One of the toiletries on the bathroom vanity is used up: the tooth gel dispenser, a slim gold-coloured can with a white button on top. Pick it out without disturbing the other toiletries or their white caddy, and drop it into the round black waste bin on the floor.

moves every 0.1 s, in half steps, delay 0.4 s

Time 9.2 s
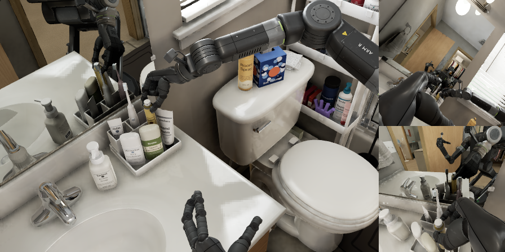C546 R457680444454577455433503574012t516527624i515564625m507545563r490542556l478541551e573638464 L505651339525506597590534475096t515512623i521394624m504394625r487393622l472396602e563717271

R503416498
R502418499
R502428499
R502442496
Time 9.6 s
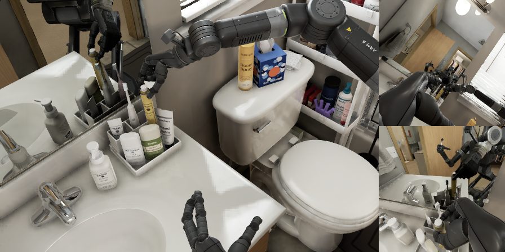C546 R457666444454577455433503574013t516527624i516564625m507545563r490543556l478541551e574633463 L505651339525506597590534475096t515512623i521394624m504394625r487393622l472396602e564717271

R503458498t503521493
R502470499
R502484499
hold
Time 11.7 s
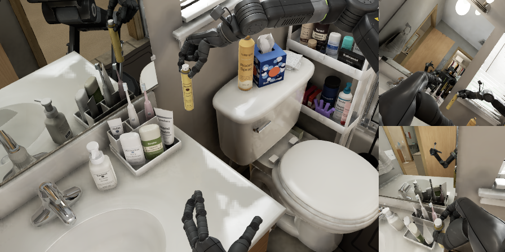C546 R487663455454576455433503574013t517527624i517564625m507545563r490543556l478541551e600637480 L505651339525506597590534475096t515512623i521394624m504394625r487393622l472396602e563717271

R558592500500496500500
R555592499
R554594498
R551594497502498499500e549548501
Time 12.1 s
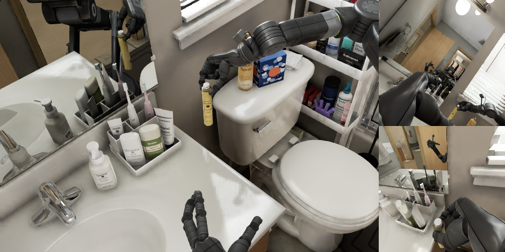C546 R500682456454576454432503573013t517527624i517564625m507545563r490543556l478541551e612651486 L505651339525506597590534475096t515512623i521394624m504394625r487393622l472396602e563717271

R549598498501496497500e547538498
R545598499e541530497
R543600500500498500500t502520494i501480493e536526496
R539600501
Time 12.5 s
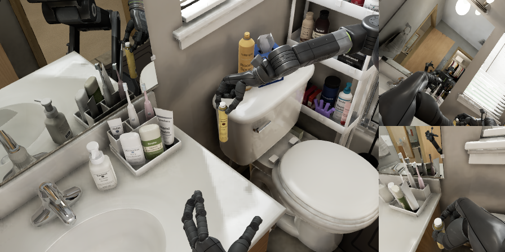C546 R511702456455576453431503572013t518527625i517564625m507545563r490543556l478541551e624665488 L505651339525506597590534475096t515512623i521394624m504394625r487393622l472396602e563717271

R536600500500498500500
R535604498500498500500t500519494i503482494
R531602499500498500500t499518494
R527602501500498500500i503483494
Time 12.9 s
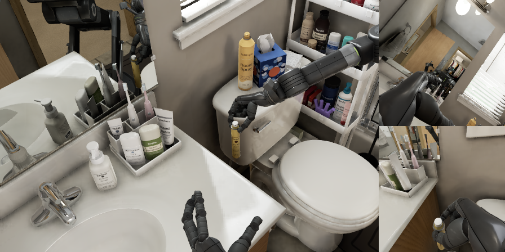C546 R521723456457577453429503571012t519527625i515564625m507545563r490543556l478541551e632672487 L505651339525506597590534475096t515512623i521394624m504394625r487393622l472396602e563717271

R524604501i503482494
R523606499500498500500t499520494i503481493
R522608497i503480493
R521608498
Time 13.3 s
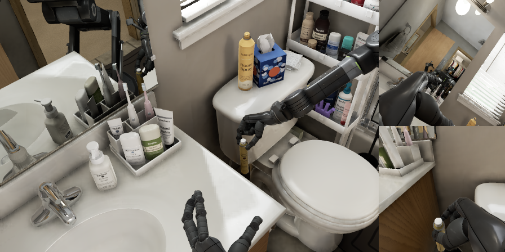C546 R527745456457577452428504569013t519527624i515564625m507545563r490543556l478541551e634675486 L505650339525506597590534475096t515512623i521394624m504394625r487393622l472396602e563717271

R515606497500498500500t500521494
R513606498
R512608499
R509606499
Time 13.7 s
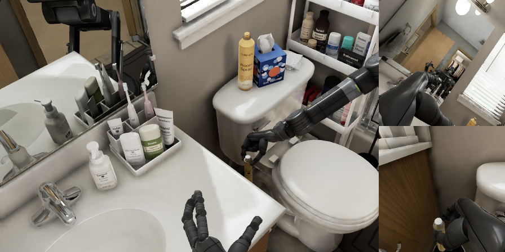C546 R531767456458576451427504569012t518527624i515564625m507545563r490543556l478541551e636692482 L505651339525507597590534475096t515512623i521394624m504394625r487393622l472396602e563717271

R506600498503500501500t499520494
R504592499
R503584501
R500568500
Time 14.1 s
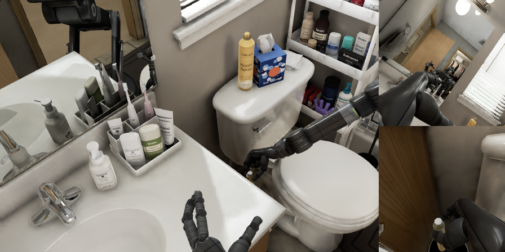C546 R534790456458576450426504568012t518527624i515564625m507545563r490543556l478541551e638709472 L505651339525506597590534475096t515512623i521394624m504394625r487393622l472396602e563717271

R502560499
R500546500t499519494i503481493
R499538498
R499526498
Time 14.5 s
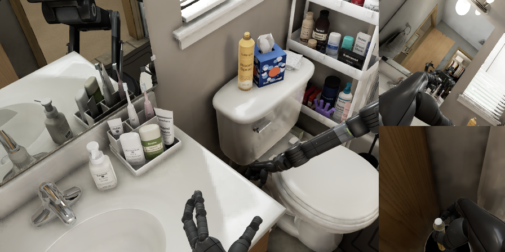C546 R534810456458576451426503567012t517527624i515564625m507545563r490543556l478541551e634723462 L505651339525506597590534475096t515512623i521394624m504394625r487393622l472396602e563717271

R502516499
R500506500
Rt501521494i504480493
hold
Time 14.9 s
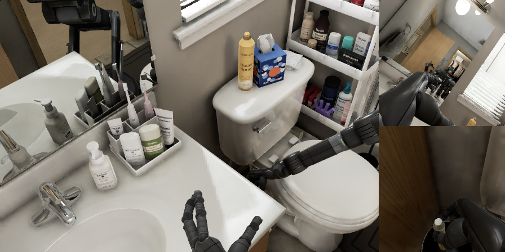C546 R534819456458576451426503568013t517527624i515564625m507545563r490543556l478541551e628729455 L505651339525506597590534475096t515512623i521394624m504394625r487393622l472396602e563717271

hold
hold
hold
R501498502
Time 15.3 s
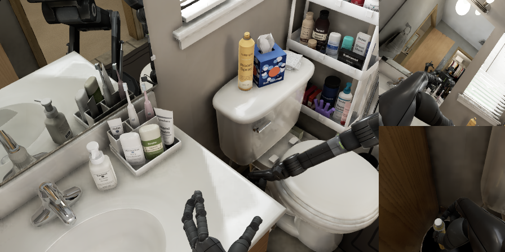C546 R534821456458577451426503568013t516527624i516564625m507545563r490543556l478541551e626730453 L505651339525506597590534475096t515512623i521394624m504394625r487393622l472396602e563717271

hold
hold
hold
Rt500511497i500489497
Rt500501500i500499500
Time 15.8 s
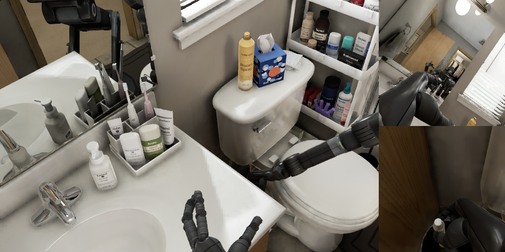C546 R534821456458577451426503568013t516527624i517564625m507545563r490543556l478541551e626730453 L505651339525506597590534475096t515512623i521394624m504394625r487393622l472396602e563717271

Rt500499500i500501500
Rt500499500i501501500
Rt500498500i501502500
Rt500498500i500502500
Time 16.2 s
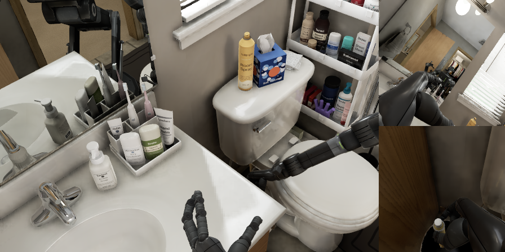C546 R534821456458577451426503568013t516527624i516564625m507545563r490543556l478541551e626730453 L505651339525506597590534475096t515512623i521394624m504394625r487393622l472396602e563717271

Rt500494500i500507500m500499504r500499504l500499502
Ri499507500m500498507l500498505
Ri498505500m500498507r500498507
Rt499499500m500500506
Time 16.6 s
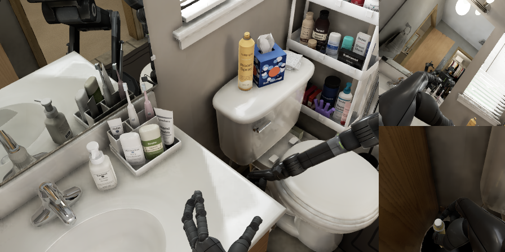C546 R534821457458577451426503568017t516524625i517567626m507545563r490543556l478541551e626730453 L505651339525506597590534475096t515512623i521394624m504394625r487393622l472396602e563717271

Rm500500504r500500503l501500502
Rm499500503r500500502
R502492499t500496500i500504500r500500502l500500502
R503484498t500490500i500510500m500500501l500500502
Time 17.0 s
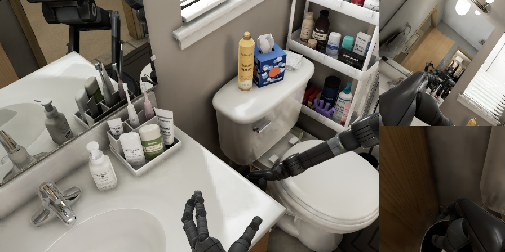C546 R534821457458577451426503568025t516519625i516574626m507543570r490541562l478539556e626730453 L505651339525506597590534475096t515512623i521394624m504394625r487393622l472396602e563717271

R508468494t500490500i500511500r500499501
R513450491
R520430487r500500501
R523414484
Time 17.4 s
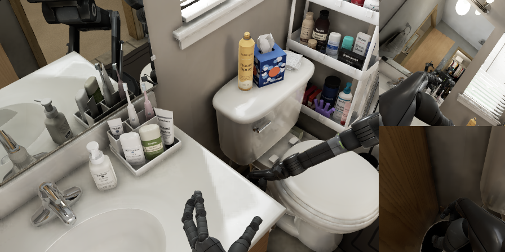C546 R534821456458577451426503568026t515518625i515575626m506543574r490541565l479539558e627730453 L505651339525506597590534475096t515512623i521394624m504394625r487393622l472396602e563717271

R525408483
R523408484e547444541
R522420486e534448537
R518434488
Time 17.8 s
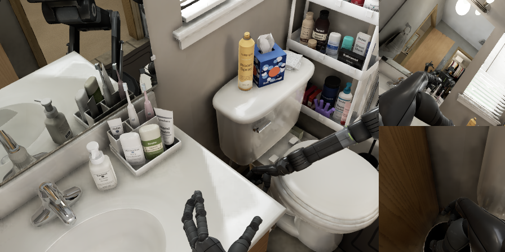C546 R537810455458577452427503568041t515509625i515586626m506543574r490540566l478539559e635725458 L505651339525506597590534475096t515512623i521394624m504394625r487393622l472396602e563717271

R513452491
R507466493
R504480495
hold
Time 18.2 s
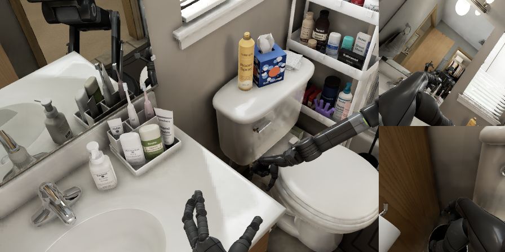C546 R542792452458577452427503568041t515508625i515586626m506543574r490540566l478539559e645715466 L505651339525506597590534475096t515512623i521394624m504394625r487393622l472396602e564717271

R502496499
hold
hold
hold
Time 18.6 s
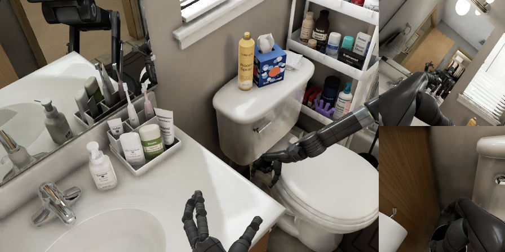C546 R543786451458577451427503568041t515508625i515586626m506543574r490540566l478539559e648710469 L505650339525506597590534475096t515512623i521394624m504394625r487393622l472396602e563717271

hold
hold
hold
hold
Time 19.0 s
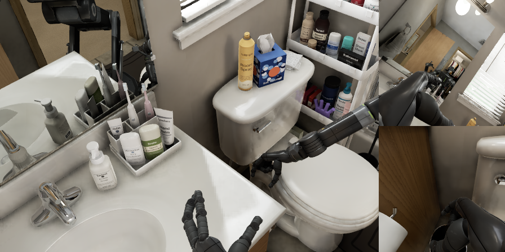C546 R544786451458577451426503568041t515508625i515586626m506543574r490540566l478539559e648710469 L505650339525506597590534475096t515512623i521394624m504394625r487393622l472396602e563717271

hold
hold
hold
hold
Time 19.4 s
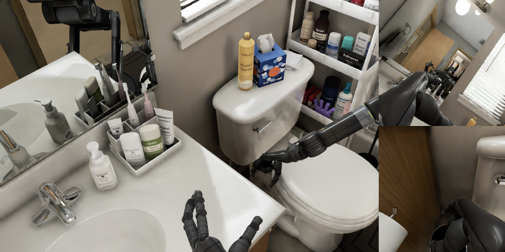C546 R544786451458577451426503568041t515508625i515586626m506543574r490540566l478539559e648710469 L505650339525506597590534475096t515512623i521394624m504394625r487393622l472396602e563717271

done
